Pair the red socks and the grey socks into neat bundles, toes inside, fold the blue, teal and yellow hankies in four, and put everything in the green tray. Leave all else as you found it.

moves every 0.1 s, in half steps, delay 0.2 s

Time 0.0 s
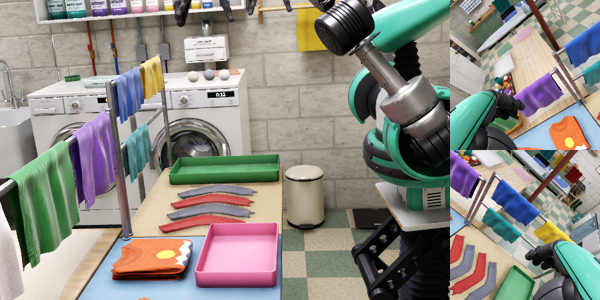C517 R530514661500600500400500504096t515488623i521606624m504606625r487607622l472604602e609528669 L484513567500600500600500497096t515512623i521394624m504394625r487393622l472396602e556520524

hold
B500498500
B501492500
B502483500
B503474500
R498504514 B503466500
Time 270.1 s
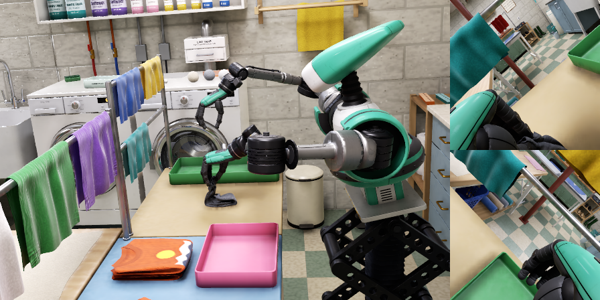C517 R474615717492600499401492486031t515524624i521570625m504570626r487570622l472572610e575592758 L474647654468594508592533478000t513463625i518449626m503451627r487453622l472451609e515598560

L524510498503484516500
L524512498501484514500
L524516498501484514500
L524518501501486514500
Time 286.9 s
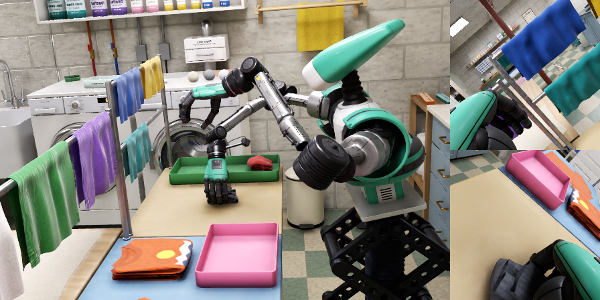C517 R482664654500600500496500400015t516530623i521558625m504561625r487556622l472558609e536596737 L470582597459591510588542478033t515477625i521429626m504429625r487428622l473427609e542592520

R501504502500498500500t499500500
Rl501498500
Ri500498500
hold
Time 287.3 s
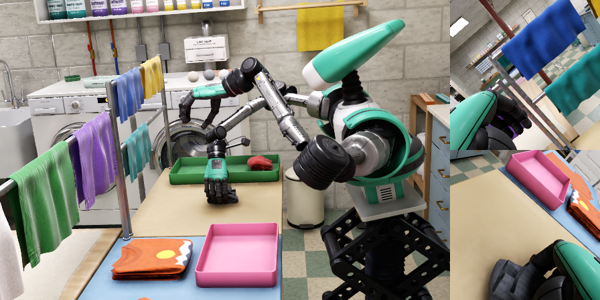C517 R482663654500600500496500400015t515529624i521558625m504560625r487554622l472556609e536597737 L470582597459591510588542478033t515477625i521429626m504429625r487428622l473427609e542592520

hold
Rt500501500r501499500
Rl500499500
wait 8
R501496502
R501488502
R500476500r500499500
R500470500
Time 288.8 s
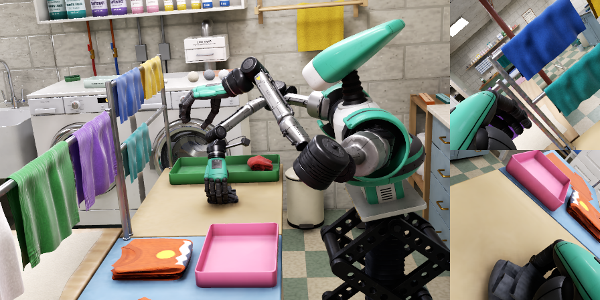C517 R482663654500600500497500400015t515528624i521557626m504560625r488553622l473554609e536596737 L470582597459591510588542478033t515477625i521429626m504429625r487428622l473427609e542592520

R500466500
R500466500
R501468504
R503468510e511482507
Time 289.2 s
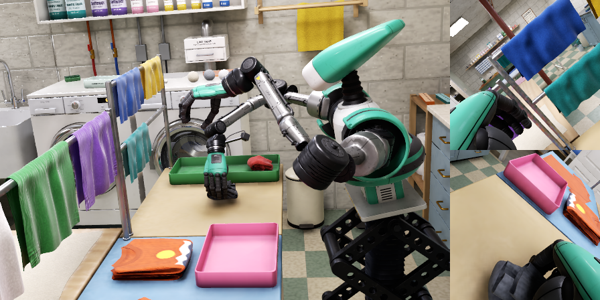C517 R482657655500600500496500400015t515528624i521557626m504560625r488553622l473554609e537594738 L470582597459591510588542478033t515477625i521429626m504429625r487428622l473427609e542592520

R507468515
R508470517
R508474519
R508476522
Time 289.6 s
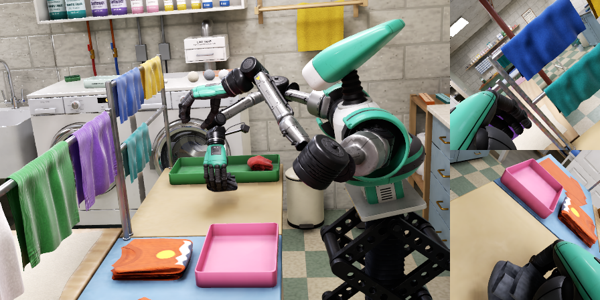C517 R483651657500600500497500400015t515528624i521557626m504560625r488553622l473554609e540592740 L470582597459591510588542478033t515477625i521429626m504429625r487428622l473427609e542592520

R508480522
R508484517
R505492509
hold
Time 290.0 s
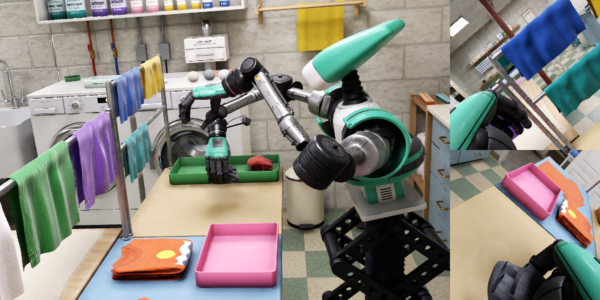C517 R484646661500600500497500400015t515528624i521557626m504560625r488553622l473554609e543591743 L470582597459591510588542478033t515477625i521429626m504429625r487428622l473427609e542592520

R500500500
hold
R501498502
R506496511
R510492522500502500500
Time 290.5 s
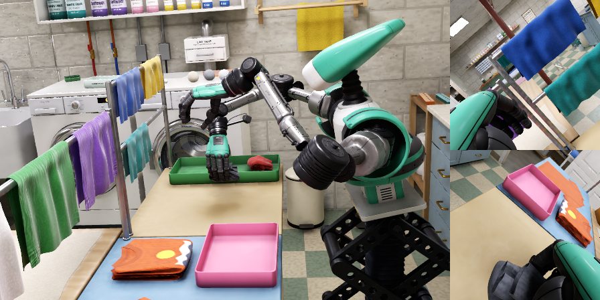C517 R485645662500600500497500400015t515528624i521557626m504560625r488553622l473554609e543591743 L470582597459591510588542478033t515477625i521429626m504429625r487428622l473427609e542592520

R514492530
R516492533
R519492536
R518490539500502500500
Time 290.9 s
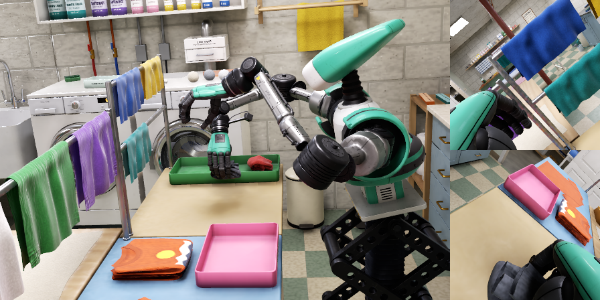C517 R487644667500600500496500400015t515528624i521557626m504560625r488553622l473554609e548592746 L470582597459591510588542478033t515477625i521429626m504429625r487428622l473427609e542592520

R521490539
R524492542e539502523
R526494546
R526494546499502498500
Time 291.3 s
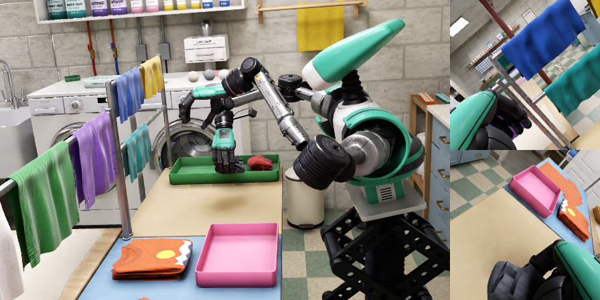C517 R491643675499600500495500400015t515528624i521557626m504560625r488553622l473554609e555593751 L470582597459591510588542478033t515477625i521429626m504429625r487428622l473427609e542592520

R528496547
R529498549502502499500
R532498549
R532498549
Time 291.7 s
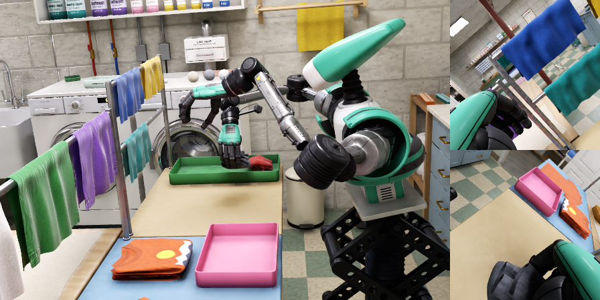C517 R496642685500600499494499400015t515528624i521557626m504560625r488553622l473554609e565595756 L470582597459591510588542478033t515477625i521429626m504429625r487428622l473427609e542592519

R536500551m500499500
R540502553500502500500
R543506553
R544508555
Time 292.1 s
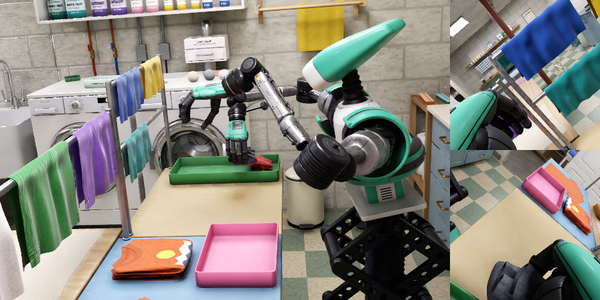C517 R503642695500600500493500400015t515528624i521557626m504559625r488553622l473554609e576599760 L470582597459591510588542478033t515477625i521429626m504429625r487428622l473427609e542592519

R541512551e556528506
R538514547e552528501
R532516536e544524498
R524516530499502498500e534516498
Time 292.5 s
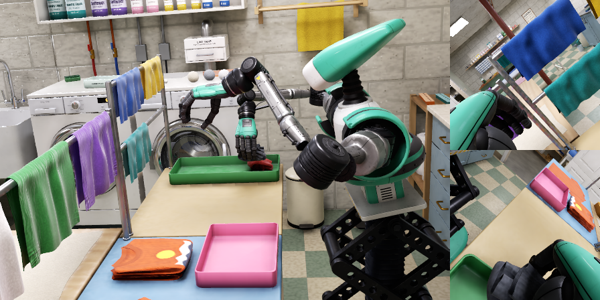C517 R512644706499600500492500400014t515528624i521557626m504559625r488553622l473554609e589605761 L470582597459591510588542478033t515477625i521429626m504429625r487428622l473427609e542592520

R519524521
R514534514502502499500
R506542508502502499500
R502546506500504500500
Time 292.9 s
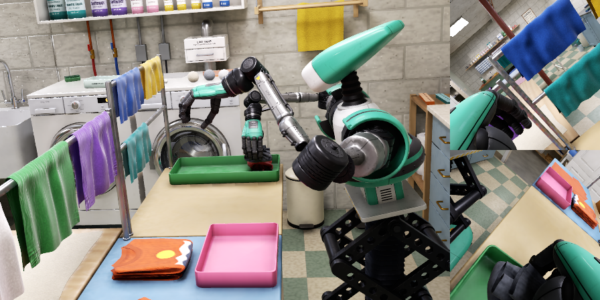C517 R517648712500600499491499400014t515528624i521557626m504559625r488553622l473554609e595608761 L470582597459591510588542478033t515477625i521429626m504429625r487428622l473427609e542592520

R503544503500502500500
R503538500
R502532499
R500528500
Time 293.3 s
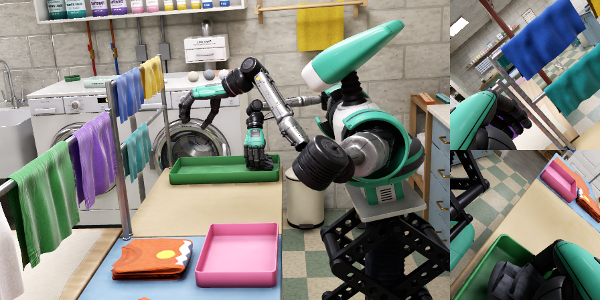C517 R518658713500600500490500401014t515528624i521557626m504559625r488553622l473554609e596608761 L470582597459591510588542478033t515477625i521429626m504429625r487428622l473427609e542592520

R500518500
hold
hold
hold
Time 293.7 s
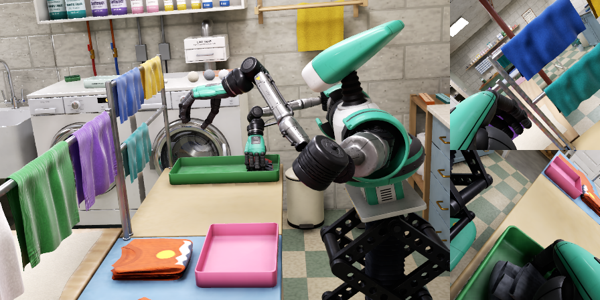C517 R518663713500600500490500401014t515528624i521557626m504559625r488553622l473554609e596608761 L470582597459591510588542478033t515477625i521429626m504429625r487428622l473427609e542592520

Rt499500500i500502500m500503500r499502500l499503501
Rt499491501i500513501m499513501r499511501l498515503
Rt500481500i500524500m500520501r500529501l499526502
Rt500480500i500525499m500521500r500531499l499526499
Ri499522498m500517499r501521498l501518497
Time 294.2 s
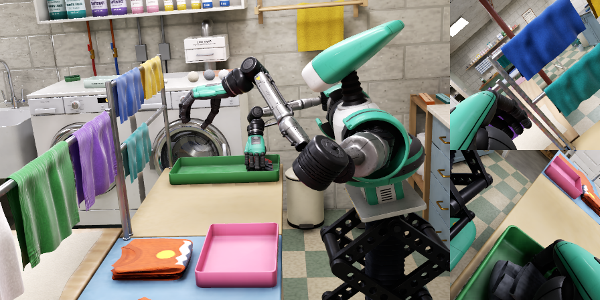C517 R518663713500600500490500401027t515523625i521564626m504567626r487561623l471565612e596608761 L470582597459591510588542478033t515477625i521429626m504429625r487428622l473427609e542592520

Ri500510499r500509498l502510497
Ri500502500m500504500l501506498
Rr500501500l500505498
Rm500501500
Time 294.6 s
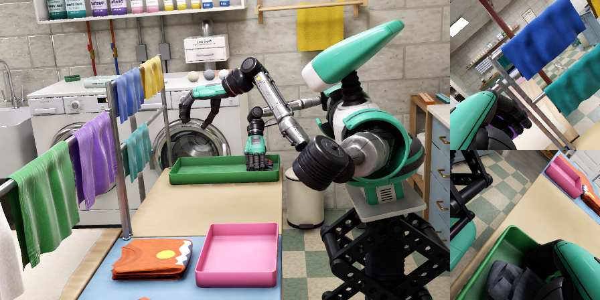C517 R518663713500600500490500401066t515506624i521589625m504587625r487587621l473586610e596608761 L470582597459591510588542478033t515477625i521429626m504429625r487428622l473427609e542592520

Rm500501500
R500498500
hold
hold
hold
Rm500501500
hold
R501500502
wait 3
Rm500499500
R498498501
hold
hold
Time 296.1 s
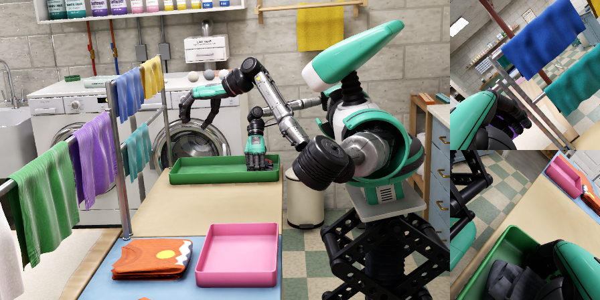C517 R518663713500600500490500401067t515506624i521588625m504588625r487588621l473586610e596608761 L470582597459591510588542478033t515477625i521429626m504429625r487428622l473427609e542592520

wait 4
R500496500
R502490499
R502484499
R500478500
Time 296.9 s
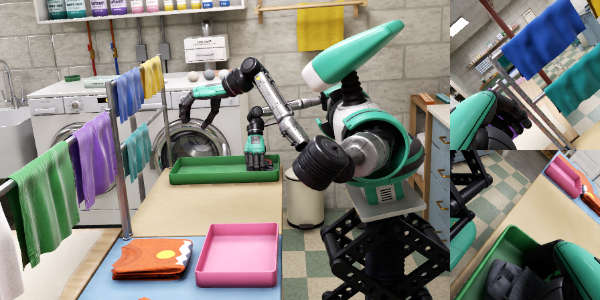C517 R517662713500600500490500401066t515506624i521588625m504587625r487588621l473586610e596608761 L470582597459591510588542478033t515477625i521429626m504429625r487428622l473427609e542592520

R500476500
R500474500
R500472500
R500472500
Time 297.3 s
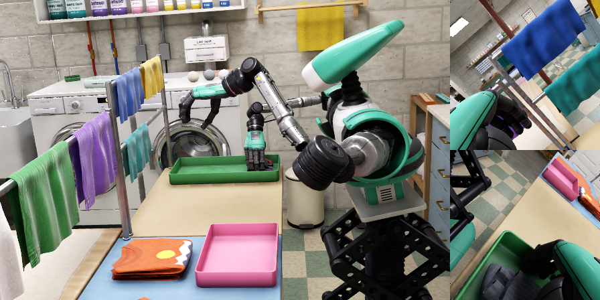C517 R517657713500600500490500401066t515506624i521588625m504587625r487588621l473586610e596608761 L470582597459591510588542478033t515477625i521429626m504429625r487428622l473427609e542592520

R500472500
R497470500
R497470500
R496468501
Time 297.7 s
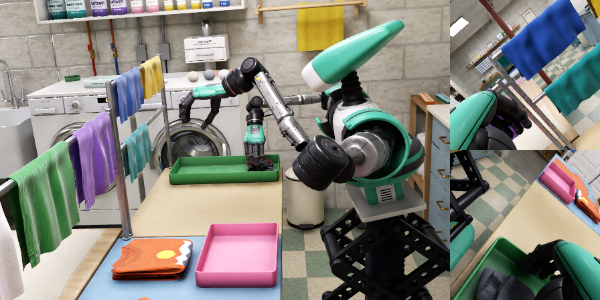C517 R517651713500600500490500401066t515506624i521588625m504587625r487588621l473586610e596608761 L470582597459591510588542478033t515477625i521429626m504429625r487428622l473427609e542592520

R498474501
hold
R500496500
hold
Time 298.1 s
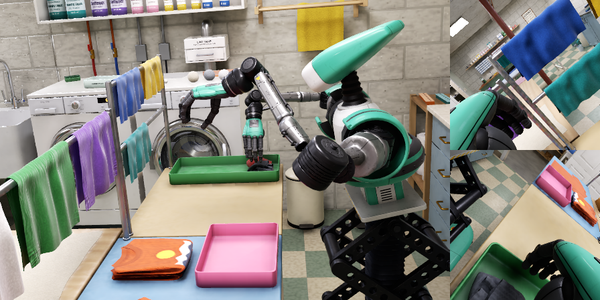C517 R517646714500600500490500401066t515506624i521588625m504587625r487588621l473586610e595607761 L470582597459591510588542478033t515477625i521429626m504429625r487428622l473427609e542592520

hold
R501498507507502499500
R501496514514504499500
R504496517519504498500
R504496517520504497500
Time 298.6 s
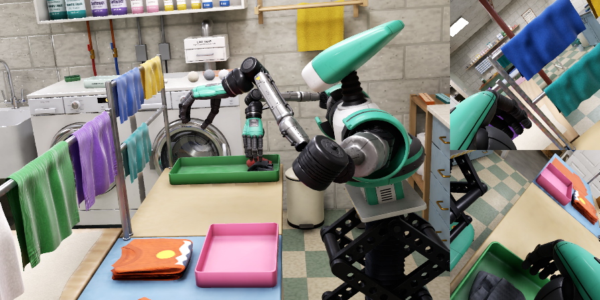C517 R517646715501600505488505401066t515506624i521588625m504587625r487588621l473586610e595607761 L470582597459591510588542478033t515477625i521429626m504429625r487428622l473427609e542592520

R503496520520504497500
R502498522522504498500
R503498520522502498500
R505498519520502497500
